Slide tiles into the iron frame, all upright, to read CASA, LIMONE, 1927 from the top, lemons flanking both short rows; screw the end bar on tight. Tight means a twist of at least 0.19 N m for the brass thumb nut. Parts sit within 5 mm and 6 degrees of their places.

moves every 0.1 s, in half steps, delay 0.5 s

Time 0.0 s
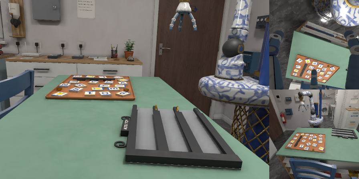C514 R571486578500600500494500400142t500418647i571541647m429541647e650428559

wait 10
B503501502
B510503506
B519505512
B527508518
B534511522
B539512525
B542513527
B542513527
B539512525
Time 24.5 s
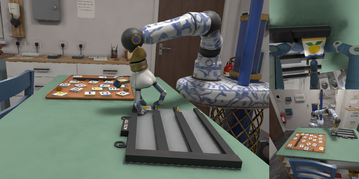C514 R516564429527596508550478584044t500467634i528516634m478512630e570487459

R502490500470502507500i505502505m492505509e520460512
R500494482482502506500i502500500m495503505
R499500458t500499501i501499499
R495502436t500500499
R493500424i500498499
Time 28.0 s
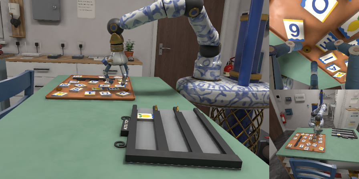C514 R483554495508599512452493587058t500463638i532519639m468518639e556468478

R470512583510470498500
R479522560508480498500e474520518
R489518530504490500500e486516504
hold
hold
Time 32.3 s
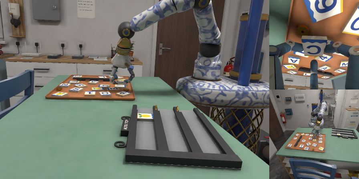C514 R482555498485596526401486495044t500467634i526517633m478512630e566458478

R542498393502456506500
R542498393502456506500
R540500393504456508500
R536504405504460508500
R529508427502468506500
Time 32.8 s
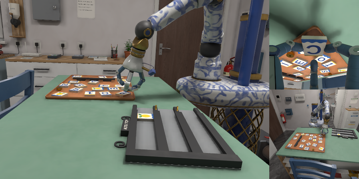C514 R494555465473595514415484450044t500467634i527517633m478512630e579454475

R517508456500480504500
R506504482500492502500
R502500496
hold
hold
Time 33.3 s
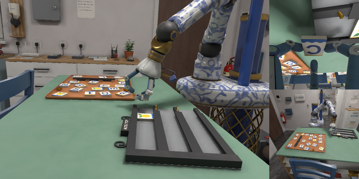C514 R506555435463593504443481420044t500467634i527516633m478512630e589457470

R498514500500498496500
R498530498500496492500
R498532498
R500524500
R502518500
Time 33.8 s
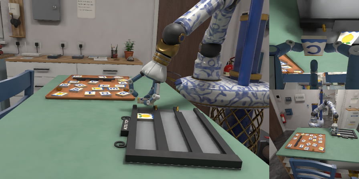C514 R508556429461592501451481415044t500467634i527516633m478512630e590458469

R500510500t500504499i497495498
Rt500501499i499498499
R500498502498498500500t500499501i500500501
R502494500494498496500t500498502i501501502m499501500
R500488500490500494500i502501503m498501500e490486516
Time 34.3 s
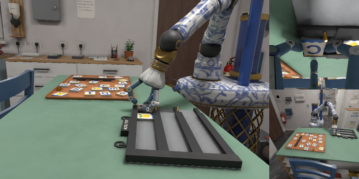C514 R508563429464593501452483414044t500467634i527516633m478512630e587460468

R500488502484502490500t500498503i502501504m497502500
R500490504480502486500t500496505i505502507m493504507
R498490506478500484500t500498504i504501504m491505510
R498492500478500484500i503501502m492505509
R498494482486500490500t500500501
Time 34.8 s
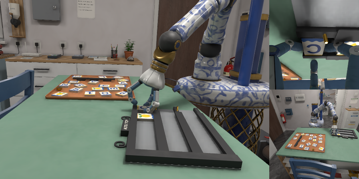C514 R508563429466594498452481414047t500465635i528517635m478513630e586460468

R499496458t500499501m498501502
R499498434t500499500
R497500422t500501498
R497500428
R499500444t500501498
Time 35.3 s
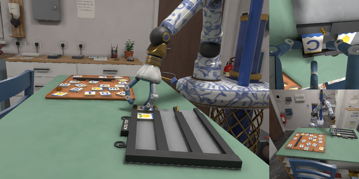C514 R508561428478596481448472419060t500462640i533519641m468518640e577453477

R501500468
Rt500500501
Rt500500501
hold
R500498500i498499498m501499498
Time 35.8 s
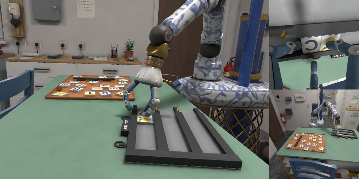C514 R508560411479596481448473419061t500462639i534519641m467519641e576461470

R498484500t500504500i495497499m505497499
R496470504t500506499i493496498m507496498
R488462524500492500500t500507498i493496498m507496498
R475464548502484502500i494497498m506497498e491466530
R461476577504474502500t500497501i502501500m497502500e477464542
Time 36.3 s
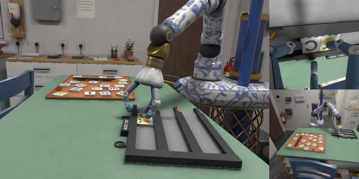C514 R508560408479596481448472419061t500462640i534519641m467519641e576464469

R450492599506466502500t500495500i506503500m494504500
R444500609506464502500t500495500
R442500609504464504500
R444500607504464504500t500499500i502501500
R444500607504464504500
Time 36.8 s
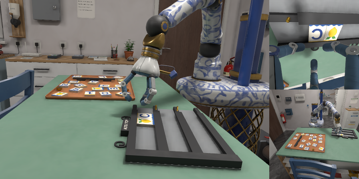C514 R505553413479596480454472416045t500468638i526515638m474515638e575458473

R444500609504462504500e455494557
R444500607504464504500
R444500607504464504500
R444500607504464504500
R444500607504462504500
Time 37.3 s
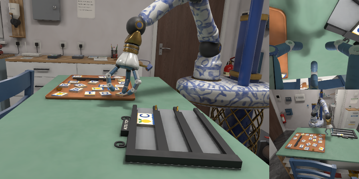C514 R488552445483596477489475404057t500463638i532518638m468519638e562450490

R444500609502462506500
R442502609502464506500
R442500609502464506500e457530555
R444502607500464506500e459534555
R444502607500464506500
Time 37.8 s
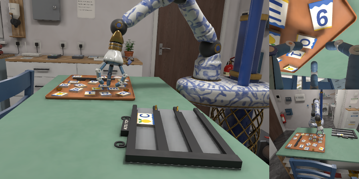C514 R473552474487596475524479405058t500463638i532518638m468519638e549450507

R442502609500464506500
R444504605500466506500
R456516585500472506500
R471526559500480506500
R483518530
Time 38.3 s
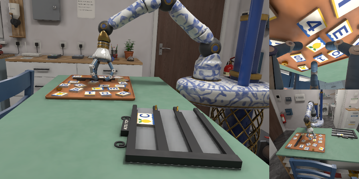C514 R457553504492596473556482419058t500463638i532518638m468519638e537457523

R494506508500498502500
hold
hold
R502514502
R504530504
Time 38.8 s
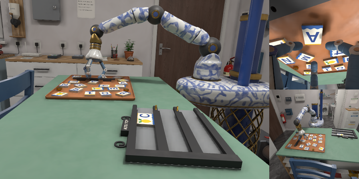C514 R445556527495596471576485437058t500463638i532518638m468519638e526472538

R502532504500498500500
R500526502t500502498i497499497m502498497
R500516500t500506494i496498494m504497494
R500510498i496498495m504497495
R500508496t500502498i500500499m504498497
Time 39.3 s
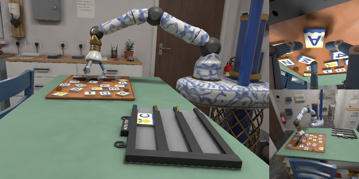C514 R445559528495596471576485437058t500463638i532518638m468519638e526474539

R500504498t500498503i498498500m501500500
Rt500500504i495496499m503498500
Rt500501503m503498500
R500496498t500503500i493495496m505497497
R504484494500502498500t500504497
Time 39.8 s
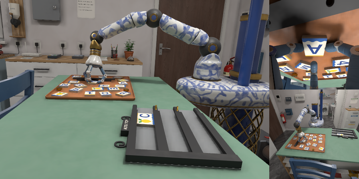C514 R445564528495596471577485438050t500468633i529518633m472516633e525476539

R514464476502510498500t500505496i495495497
R529450457502518498500
R545460429504528498500i497494498m501500500e543426445
R558480409506536496500e549430429
R564492399506540496500e551440427
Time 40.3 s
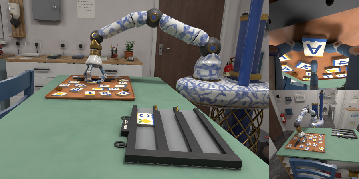C514 R445563528495596471577485438045t500466636i526517633m476513632e525476539

R564498399504540496500e551452429
R564500403504540496500
R564500401504542496500
R564500401504540498500
R564500399502540500500
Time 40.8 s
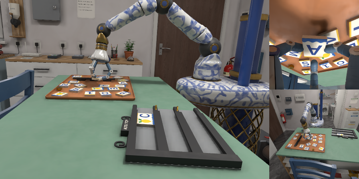C514 R456555510490597476559487420044t500467634i526517633m478513630e534460528

R562498401502542500500
R564498401502542500500e559494421
R562498401502540502500i497493498e561502423
R564500399500542504500e565508425
R562500401500542504500
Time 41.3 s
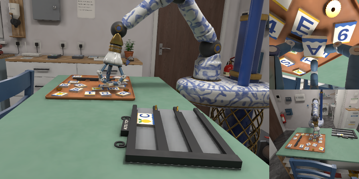C514 R472555485484597484527488404044t500467634i526517633m479513630e549450509

R562500401500540504500
R562500399498540504500
R560500403498540506500
R549506423498532506500
R537510445498524504500
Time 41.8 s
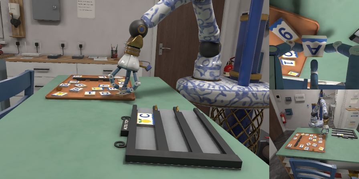C514 R491555456477597493484489402044t500467634i527516633m479513630e566449489

R519508470
hold
R500500500500500500500
hold
hold
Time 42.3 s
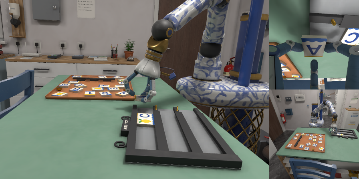C514 R505555433472596500454486412044t500467634i527516633m479513630e583456473

R500514502498498498500
R500530502498494496500
R498532500e490514492
R500524500e496512490
R500516500498500500500e498508494
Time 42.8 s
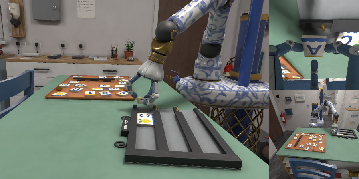C514 R508557429471596501449486415044t500467634i527516633m479513630e585458470

R500510500t500503499i497495498
Rt500501500i499498500
R502498500t500500501i500500501
R502492500496500498500t500498502i501501502m499501500
R500488502490502498500i502501503m498501500
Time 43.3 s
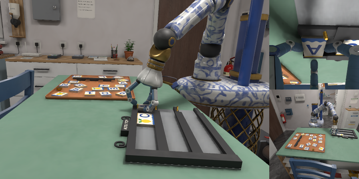C514 R508563429473596500451486414044t500467634i527516633m479513630e583461468

R500488502486502496500t500498503i502501503m497502500
R500488502482502494500t500496505i505502507m492504507
R498488504478502494500t500496505i504502504m490505510
R498490502480502494500m491505509
R498494482488502496500t500497502
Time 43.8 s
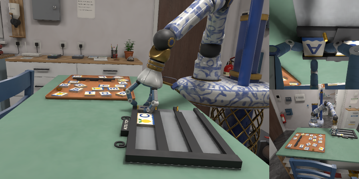C514 R508563429473596497451484414046t500465635i528517635m478513631e582460469

R499498458t500501500
R499500436t500499500
R497500424t500503498
R497500428t500503497
R499500444t500503498
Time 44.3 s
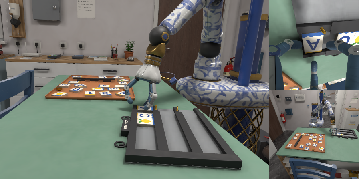C514 R508560428478596482448472419061t500461641i533520641m467519640e577453477

R501498470
hold
Rt500500501
hold
R500498500t500502499i498499498m501499498
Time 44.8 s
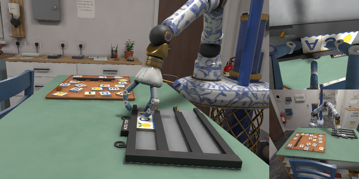C514 R508560411478596482448473419061t500462640i534520641m467519641e577462470

R500486500t500504500i495497499m505497499
R496470502498500500500t500506499i493496498m507496498
R482460518496504498500t500505498i493496498m507496498
R463462539494512496500t500504498i494496498m506497498
R439476563492518494500t500497501i503501500m497502500e469482529
R425492581490522492500t500495501i506503501m494504501e455490531
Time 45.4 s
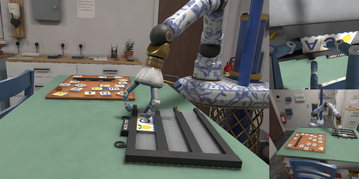C514 R508560408478596481448472419061t500462640i534520641m467519641e576464468

R416498587490524492500
R414498588490524492500i504502500m496502500
R416500587488524492500t500500499
R414500588488526492500
R416500589490524490500
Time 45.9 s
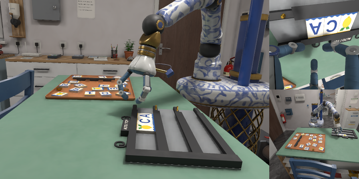C514 R500552416479595479441470425045t500468638i526515638m475515638e573459474

R416500587490524490500t500499500
R416500587488524490500
R416502589488524490500
R414502586490524492500e439544543
R414502586490524492500e437554545
